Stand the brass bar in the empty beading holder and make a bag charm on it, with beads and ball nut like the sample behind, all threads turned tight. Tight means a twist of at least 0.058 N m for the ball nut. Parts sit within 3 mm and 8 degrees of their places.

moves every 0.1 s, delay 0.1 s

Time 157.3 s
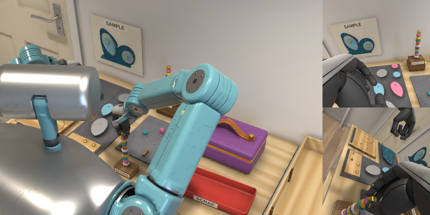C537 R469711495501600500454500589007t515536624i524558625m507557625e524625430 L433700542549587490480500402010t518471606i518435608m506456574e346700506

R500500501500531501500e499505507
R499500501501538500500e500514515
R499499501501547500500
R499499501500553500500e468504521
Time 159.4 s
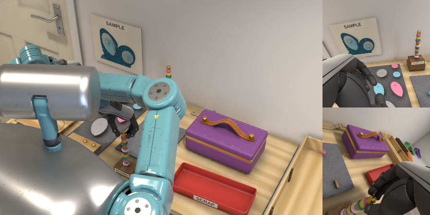C537 R468711495500600500600500496017t515531624i524563625m507563625e500651455 L433700542549587490480500402010t518471606i518435608m506456574e346700506

hold
R500500500500492500500
R500501500500482500500
R500500500500467500500
R500500499500454500500e532496491
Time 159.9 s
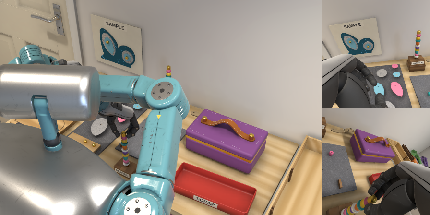C537 R468711495500600500599500515017t515531624i524563625m507563625e502650455 L433700542549587490480500402010t518471606i518435608m506456574e346700506

R500500499500447500500
R501500500500446501500
R501499500500447501500
R501500499500447500500
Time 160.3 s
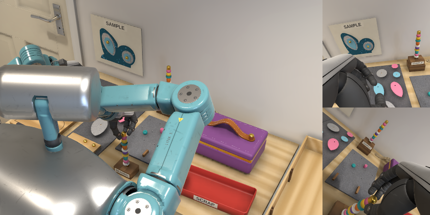C537 R468711495500600500561500580017t515531624i524563625m507563625e518649449 L433700542549587490480500402010t518471606i518435608m506456574e346701507

R501500499500447500500
R501500500500447500500e539514475
R501500500500448500500
R501501500500450500500
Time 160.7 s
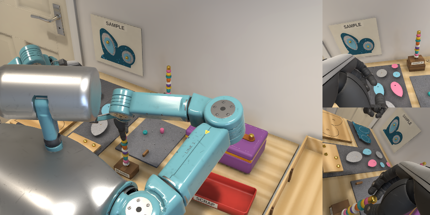C537 R468711495501600500487500599017t515531624i524563625m507563625e536654439 L433700542549587490480500402010t518471606i518435608m506456574e346701507

R501501501499453501500
R501500502499456501500
R501500501500457500500e501518503
R501500501501456500500e495518509
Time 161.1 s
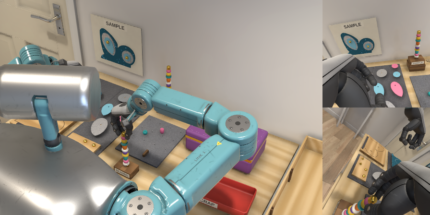C537 R469711495500600499428500569017t515531624i524563625m507563625e543661434 L433700542549587490480500402010t518471606i518435608m506456574e346701506

R500500501500454500500
R500501501500451500500
R499500501500448500500e470516527
R499500500500446500500
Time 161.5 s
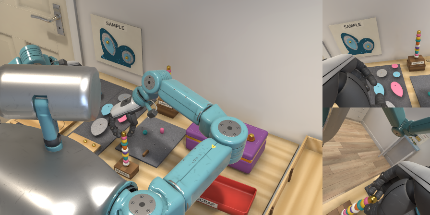C537 R469711495500600500400500507017t515531624i524563625m507563625e539670440 L433700542549587490480500402010t518471606i518435608m506456574e346701507

R499500500501446500500
R499501500501446499500e450489528
R500501501501447499500e448480523
R500499501501458499500
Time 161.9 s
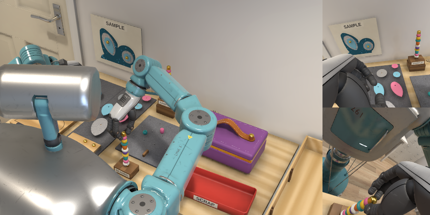C537 R469711495499600500425499434017t515531624i524563625m507563625e521671452 L433700542549587490480500402010t518471606i518435608m506456574e346701507

R500500500500472499500e470488509
R501500500500485498500
hold
hold
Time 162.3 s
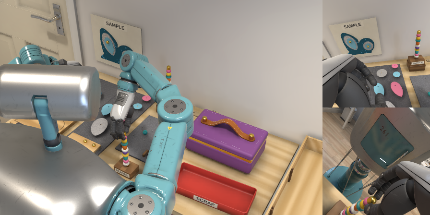C537 R469711495500600500453499412017t515531624i524563625m507563625e508666457 L433700542549587490480500402010t518471606i518435608m506456574e346701506

Rt500503500i500499500m500498500
Rt500505500i500496500m500495500
hold
Rt500501500i500498500m500499500
Rt501504499i499499500m499498499
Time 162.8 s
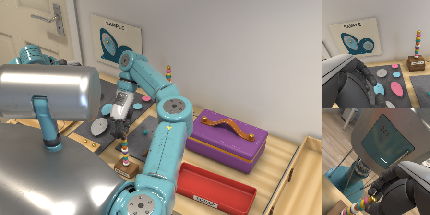C537 R469711495500600500453500412011t515534625i524560625m507560626e507666457 L433700542549587490480500402010t518471606i518435608m506456574e346701506

Rt501508497i499498499m499496498
R500501500500501500500t501505499i499499500m500498499
R500501500500507500500t500505499i500498499m500497499
R500500500500516500500t500505499i500497499
R501500500500531500500t500507498i500496499m500496499e532499489
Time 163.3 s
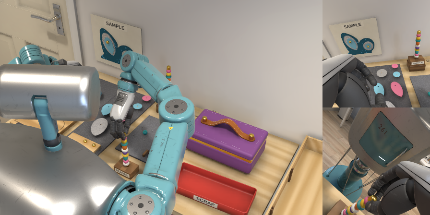C537 R469711495500600500447500415008t515536624i524560625m506559625e508666457 L433700542549587490480500402010t518471606i518435608m506456574e346701506

R501500500500545500500
R501500499500553500500t501507498e552494474
R501500499501554501500t502508498i499497499m500496498
R501500499501554501500t502509497i499496499m500495498e543484468
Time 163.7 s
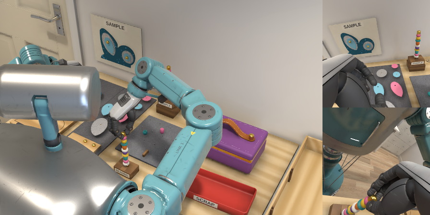C537 R469711495501600500406501466006t514537624i524559625m507559625e525665450 L433700542549587490480500402010t518471606i518435608m506456574e346701506

R500500499500554501500
R500500499500551501500t502507498e521467472
R499500499500547501500t502506499i499497499m499496499
R499500499500542501500t502505499m499497499
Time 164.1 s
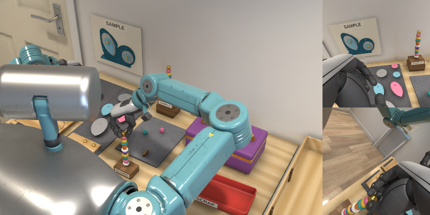C537 R469711495501600500408501540006t514537624i524558625m507558625e539655437 L433700542549587490480500402010t518471606i518435608m506456574e346701507

R499500499500537501500i499498499e481446486
R499500500500533500500t502504498i500499499m500498499e461437490
R499500500500532500500t502503499i500499500m500499500
R500500500500530500500t501502500i500499500e453456493
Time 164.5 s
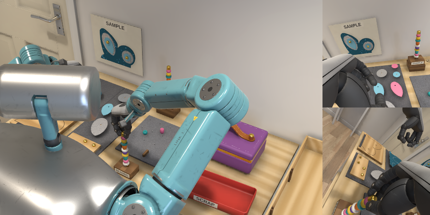C537 R469711495501600500441500581007t515537624i524559625m506558625e531632431 L433700542549587490480500402010t518471606i518435608m506456574e346700506

R500500499499529501500t501505499i499497499m500498499e474482498
R500500500500529501500t501508498i499496499m500496498e493499503
R500500501501532500500t501505498i499498499m500497498e501509509
R499500501500541500500t501503499m500499500e501518518
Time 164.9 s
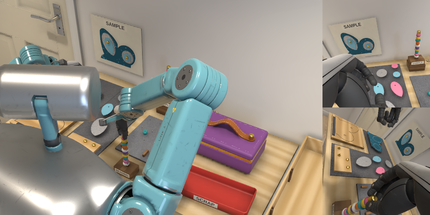C537 R469711495501600500480500598006t515537624i524558625m506558625e518621430 L433700542549587490480500402010t518471606i518435608m506456574e346701506

R499500501500549501500i500499500e487517524
R499500501500553500500t501504499i500498500m500498500e477516527
R499500500500554500500t501506498i499497499m500496498e477525531
R499500500500554500500t501505499m500497499e482539534
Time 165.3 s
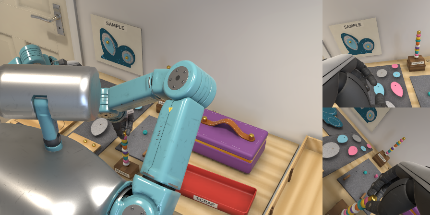C537 R468711495500600500549500587007t515537624i524559625m506558626e514628439 L433700542549587490480500402010t518471606i518435608m506456574e346700506

R500500501500554500500t501503499i499499499m500498499e483548534
R500500500500554500500e482552531
R500500499499550499500e479541522
R500501499499538499500t501505499i500497500
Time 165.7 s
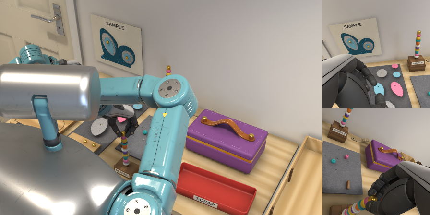C537 R468711495499600500596501527007t515536624i523559625m506558625e507647452 L433700542549587490480500402010t518471606i518435608m506456574e346700506

R500501500500524499500t500504499i500498500
Rt500501500i500499500m500499500
R501500500500503500500t500499500i500501500m500501500
Rt500498500i500502500m500502500
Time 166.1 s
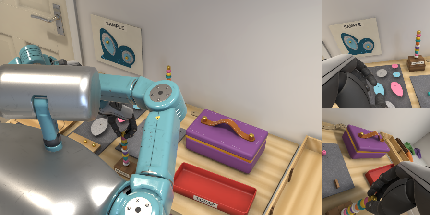C537 R468711495500600500600500497007t515536624i524559625m506558626e501653456 L433700542549587490480500402010t518471606i518435608m506456574e346701506

Rt500498500i500503500m500503500
Rt500497500i500503500m500503500
Rt500496500i500503500m500503500
Ri500501500
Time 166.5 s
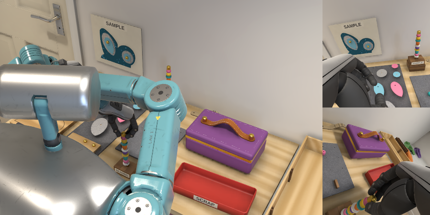C537 R468711495500600500600500496013t514533624i524562625m506562626e501653456 L433700542549587490480500402010t518471606i518435608m506456574e346701506

Rt501498500
hold
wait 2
R500500500500492500500i500501500
R500500500500481500500
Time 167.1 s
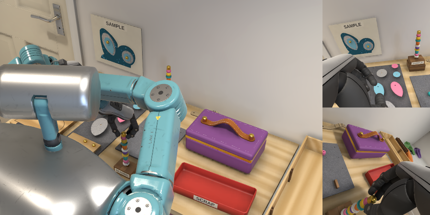C537 R468711495500600500600500497017t515531624i524563625m506563626e501653456 L433700542549587490480500402010t518471606i518435608m506456574e346701506

R500500500500467500500
R500500500500454500500
R500500499500448500500
R500500499500446500500
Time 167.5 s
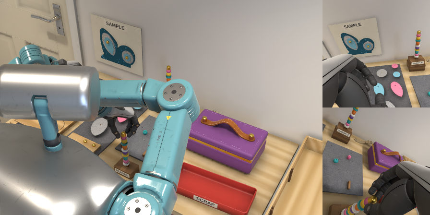C537 R468711495500600500587500550017t515531624i524564625m506563626e509650453 L433700542549587490480500402010t518471606i518435608m506456574e346701506

R501500499500446500500e546508481
R501500499500447500500
R501500500500447501500
R501499500500447501500
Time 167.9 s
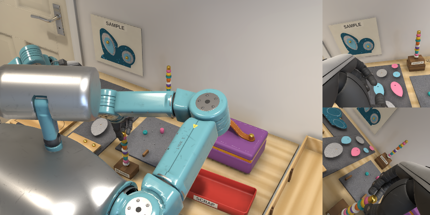C537 R468711495500600500526500597017t515531624i524564625m506563626e527652445 L433700542549587490480500402010t518471606i518435608m506456574e346701506

R501500500500448500500e532512476
R501501501500450500500
R501500501499453500500
R501500501500455500500
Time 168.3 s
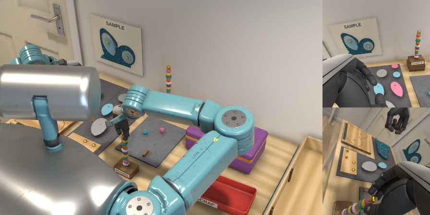C537 R469711495501600500453500588017t515531624i524564625m506563626e541658436 L433700542549587490480500402010t518471606i518435608m506456574e346701506

R501500501500455501500
R501501501500455500500e494520510
R500500501500454500500
R500500501500451500500
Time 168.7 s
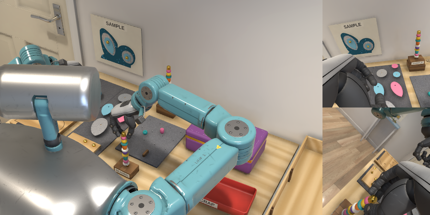C537 R469711495500600500409500541017t515531624i524564625m506563626e543667436 L433700542549587490480500402010t518471606i518435608m506456574e346701506

R500501501500447500500
R499500501501446500500e460506531
R499500500501446500500
R499500500500445499500e449486526
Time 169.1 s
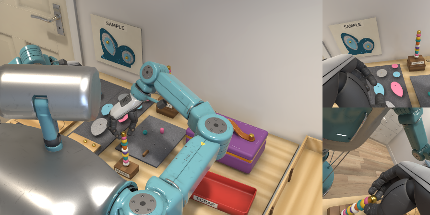C537 R469711495499600500406499466017t515531624i524564625m506563626e531673447 L433700542549587490480500402010t518471606i518435608m506456574e346701507

R499501500500448499500e448477523
R500499501501460499500e458480516
R501499501501473499500
R501500500501486499500
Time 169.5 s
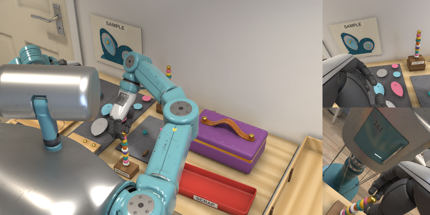C537 R469711496499600500446499416017t515531624i524564625m506563626e511667456 L433700542549587490480500402010t518471606i518435608m506456574e346701507

hold
hold
Rt500503500i500498500m500497500
Rt500505500i500496500m500495500
Ri500495500
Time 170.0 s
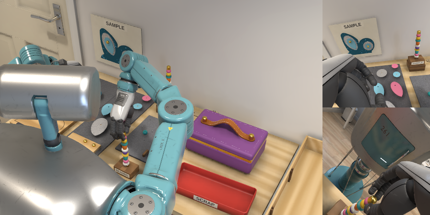C537 R469711495499600500453500412017t515531624i524563625m506563626e508667457 L433700542549587490480500402010t518471606i518435608m506456574e346701506

Rt500501500i500499500m500499500
Rt500504499i500499500m500498499
Rt500506498i500498499m500497498
R500500500500501500500t500505498i500499499
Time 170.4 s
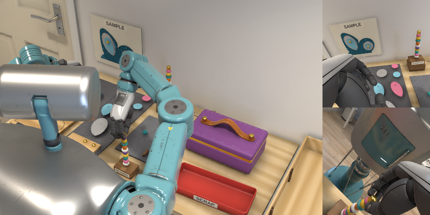C537 R469711495500600500453500412010t515534624i524560625m506559626e508667457 L433700542549587490480500402010t518471606i518435608m506456574e346701506

R500500500500508500500t500504499i499498499m500497499
R500500500500518500500t500505499i499497499m500497499e517498495
R501500500500533500500
R501500499500546500500t501507498i500496499m500496499
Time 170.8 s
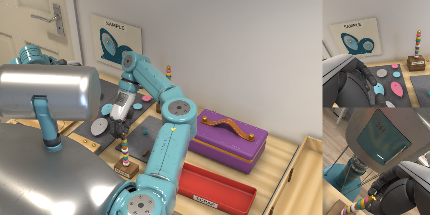C537 R469711496500600500442500418008t515536624i523560625m506558625e511666456 L433700542549587490480500402010t518471606i518435608m506456574e346700506

R501500499500552500500t501508497e551496474
R500499499500554501500t502509497m500495498
R500499499500554501500t502509497i499496499e542484468
R500500499500554501500
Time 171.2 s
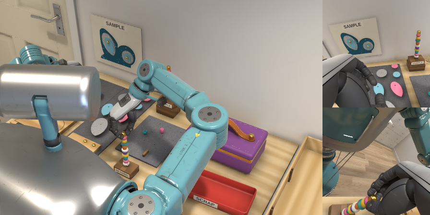C537 R469711495501600500403501477006t515537624i524559625m506558625e531665446 L433700542549587490480500402010t518471606i518435608m506456574e346701506

R500499499500551501500e521466472
R499499499500547501500
R499499499501541501500e493450483
R499499499501535501500e479444487
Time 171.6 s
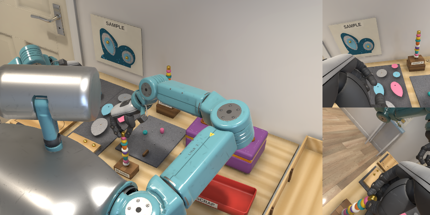C537 R469711495501600500413501549006t515537624i524559625m506557625e540651435 L433700542549587490480500402010t518471606i518435608m506456574e346701507

R499499500500532500500
R500500500499531500500e464453493
R500500499499531501500e474473497
R500500499500531501500t501505499i499497499m500497499e489493502
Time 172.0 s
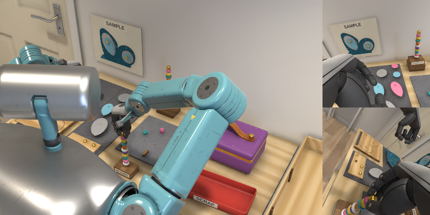C537 R469711495501600500446501584006t515537624i524559625m506557625e528629430 L433700542549587490480500402010t518471606i518435608m506456574e346701506

R499499501501532500500t501506498e498506508
R499499501500538500500t502507498
R499500501500546501500t502509497i499496499m499496498
R498500501500552500500
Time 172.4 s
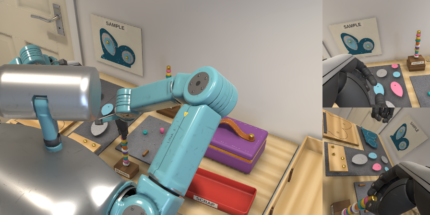C537 R469711495500600499492501600006t515537624i524559625m507558625e523628433 L433700542549587490480500402010t518471606i518435608m506456574e346701506

R499499501501554500500t502508498e465509525
R499500501500554500500e479530532
R500500500500554500500e485544535
R500500500500554500500e484552534
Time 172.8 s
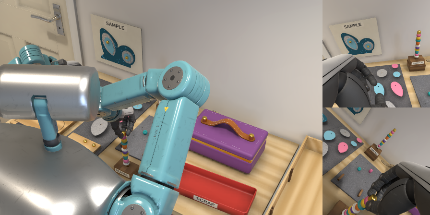C537 R468711495500600500564500577006t516537624i524559625m506557625e510632443 L433700542549587490480500402010t518471606i518435608m506456574e346701506

R500501500500554500500t501506498i499496499m501497499e482550529
R500501500499545500500t501505498i499497499m501498499
R500501499499532499500t501504499i499498499
R500500499500518499500t500502500i500499500m500499500
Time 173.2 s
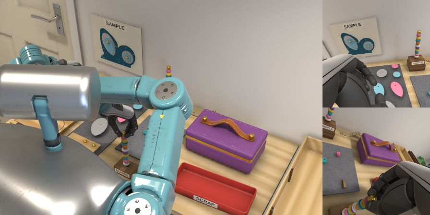C537 R468711495499600500599501513006t516537624i524559625m506557625e503650455 L433700542549587490480500402010t518471606i518435608m506456574e346701507

Rt500501500i501500500m499500500
R501500500500501500500t500500499i500501500m499501500
Rt500499500i500502500m499502500
Rt500498500i499503500m500502500
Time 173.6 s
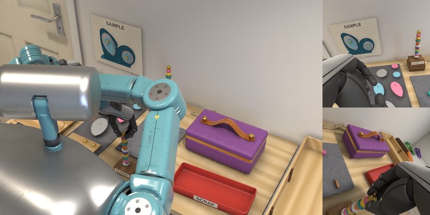C537 R468711495500600500600500497008t515536624i524560625m506558625e501652456 L433700542549587490480500402010t518471606i518435608m506456574e346701507

Rt500497500i500504500m500503500
Rt500496500i500502500
Rm500503500
hold
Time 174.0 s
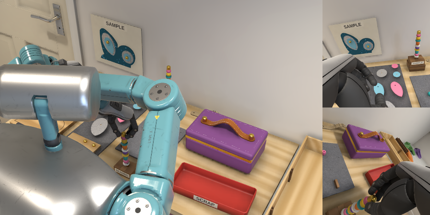C537 R468711495500600500600500497014t515533624i524564625m506561625e501652456 L433700542549587490480500402010t518471606i518435608m506456574e346701507

Rm501501500
Rt500499500
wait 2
R500500500500492500500
R500500500500482500500
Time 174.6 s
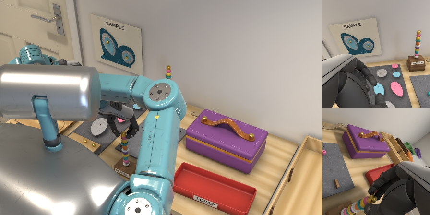C537 R468711495500600500600500498017t515531624i524564625m507563625e501652456 L433700542549587490480500402010t518471606i518435608m506456574e346701507

R500499500500467500500
R500500500500454500500
R501500499500448500500e540501487
R501500499500447500500
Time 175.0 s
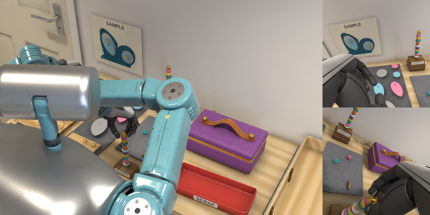C537 R468711495500600500587500550017t515531624i524563625m507563625e508649453 L433700542549587490480500402010t518471606i518435608m506456574e346701506

R501500499500447500500
R500500499500446500500
R501500500499446500500
R501500500499447500500e540512474
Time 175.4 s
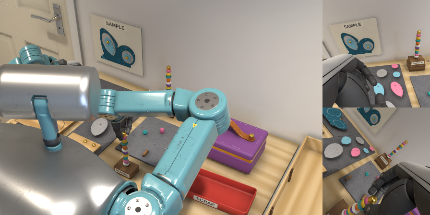C537 R468711495501600500525500597017t515531624i524563625m507563625e527652445 L433700542549587490480500402010t518471606i518435608m506456574e346701506

R501500500500449501500
R501500500500450501500
R501500501500452501500
R501500502500454500500
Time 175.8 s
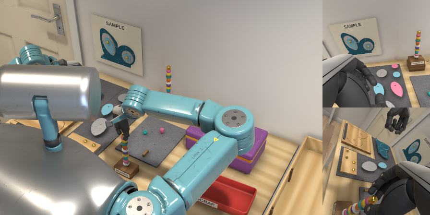C537 R469711494500600500452500588017t515531624i524563625m507563625e542658435 L433700542549587490480500402010t518471606i518435608m506456574e346701507

R501500502500455500500e501519503
R501501501500455500500
R500501501500455500500e487520516
R500501501500451500500
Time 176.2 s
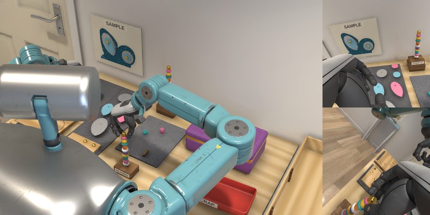C537 R469711495500600500409500540017t515531624i524563625m507563625e543666436 L433700542549587490480500402010t518471606i518435608m506456574e346701506

R500500501500448499500
R499500500500446500500e461507529
R499500500500445500500
R499500500501445499500e450488527
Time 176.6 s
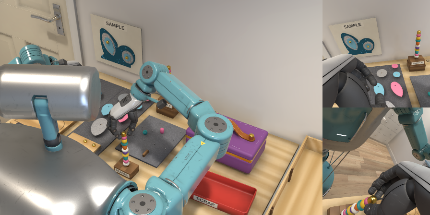C537 R469711495499600500406499466017t515531624i524563625m507563625e531673447 L433700542549587490480500402010t518471606i518435608m506456574e346701506

R499501500501448499500e449481523
R500499501501460499500e458481516
R500499500500474499500
R501500500500487499500
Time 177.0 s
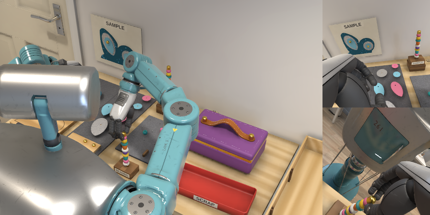C537 R468711495499600500446499416017t515531624i524563625m507563625e511667456 L433700542549587490480500402010t518471606i518435608m506456574e346701506

R501501500500495499500
hold
Rt500502500i500497500m500497500
Rt500504500i500495500m500495500
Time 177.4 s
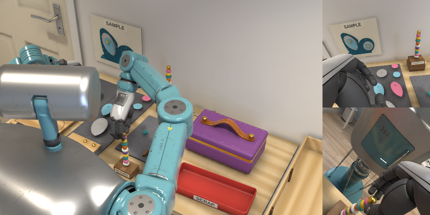C537 R469711495499600500453499412017t515531624i524563625m507563625e507667457 L433700542549587490480500402010t518471606i518435608m506456574e346701506

Rt500504500i500495500
Rt500501500i500499500m500499500
Rt501505499i499498499m500498499
Rt501510497i499496498m499496498
R500500500500502500500t501507498i499497499
R500500500500508500500t500507498i500496499
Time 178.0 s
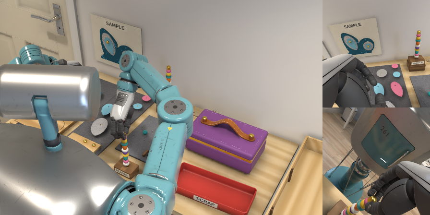C537 R469711495500600500453500412009t515535624i523559625m507559625e507667457 L433700542549587490480500402010t518471606i518435608m506456574e346701506

R500500500501517500500e518498495
R501500500501533500500
R501499500500546500500t501507498i499496499e547495479
R501500499500552501500t502508498m500496499
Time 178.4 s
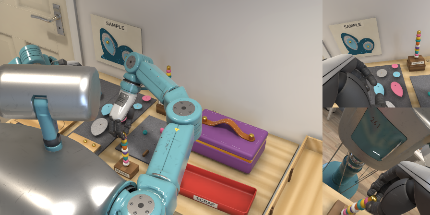C537 R469711496501600501431501427007t514536624i524558625m506558625e515666454 L433700542549587490480500402010t518471606i518435608m506456574e346701506

R500500499500554501500t502509497
R500499499500555501500i499496498m500496498e541484469
R500499499500554501500t502509497i499495498m500495498
R500500499500550501500e520465472
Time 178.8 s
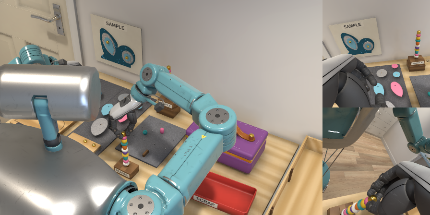C537 R469711495501600500400501497006t514537623i524558625m506557625e535662443 L433700542549587490480500402010t518471606i518435608m506456574e346701506

R499500499500547501500
R499499500500541501500
R499499499500535501500e481448487
R499499500500531500500
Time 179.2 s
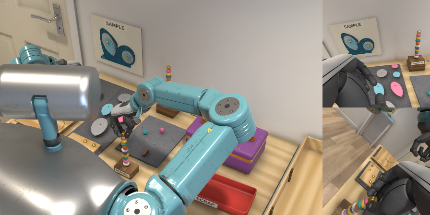C537 R469711495500600500421500561005t514537623i524557625m506557625e538645433 L433700542549587490480500402010t518471606i518435608m506456574e346700506

R500499500500530500500
R500500499500530500500e467466496
R500500499500531500500e484488501
R500500501500531501500e496504507
